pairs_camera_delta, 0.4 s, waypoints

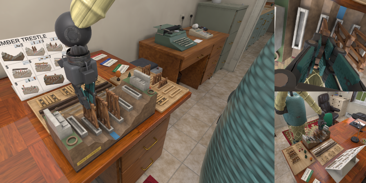R -172 31 532, -4 81 58, 69 -40 60, 9. Base. Camera 525, 4 -81 -58

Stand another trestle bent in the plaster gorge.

position x=-1 y=+6 z=+2 rotation rx=-0.5 ry=-0.2 rz=+0.2 grip=-3 | base forward=+0 left=+0 turn_left=+0.0
